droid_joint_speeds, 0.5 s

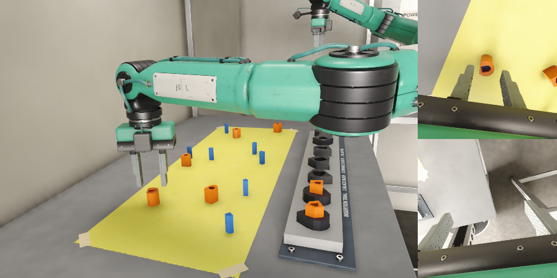R joints 115 65 -88 112 -70 108 -129, 480 -344 267, 0 0 -100, 0 -100 0, 110. L joints 85 54 -82 64 85 -92 -56, 693 519 56, 0 0 -100, -91 -41 0, 40. Torso joints 566. Base. Camera 309 1012 326, 43 -86 -29, -90 -43 -5

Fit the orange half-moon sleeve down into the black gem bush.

[0.00, 0.00, 0.00, 0.00, 0.00, 0.00, 0.00, 0.00, -0.07, -0.01, 0.00, -0.03, -0.01, 0.06, 0.07, 0.63, 0.000, 0.000, 0.000, 0.000]
